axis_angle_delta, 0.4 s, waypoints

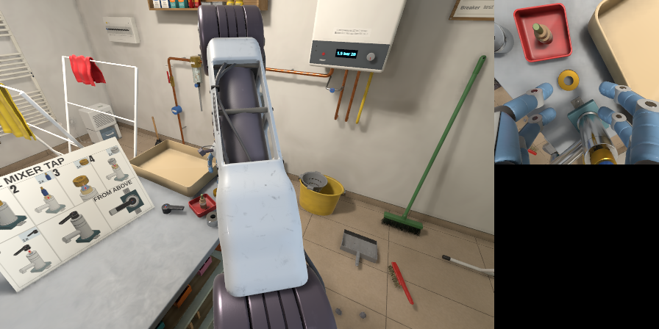R 628 -478 95, 13 6 -99, 85 -51 9, 57, tips 19 -37 146, 18 36 146, -18 36 146, -18 -37 146. Camera 194 112 643, 38 -73 -57, -89 -46 0

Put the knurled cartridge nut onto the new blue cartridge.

position: 0.0 1.8 -5.3; rotation: -0.22 0.41 0.89 17.8; gripper: 5.8; thumb: 0.0 0.0 0.0; index: 0.0 0.0 0.0; middle: 0.0 0.0 0.0; ring: 0.0 0.0 0.0
